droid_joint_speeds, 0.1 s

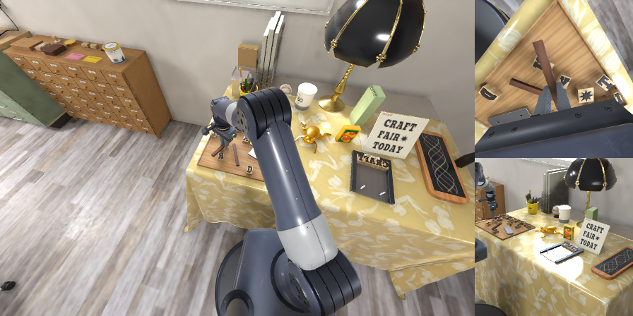R joints -39 62 58 0 60 -116, 514 374 72, 1 0 -100, 42 91 1, 14. Torso joints 498. Base. Camera 10 174 751, 54 15 -83, 26 -96 0

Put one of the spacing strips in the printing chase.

[0.45, -0.31, 0.67, 0.01, -0.37, 0.03, 0.92, 0.000, 0.000, 0.000, 0.00]
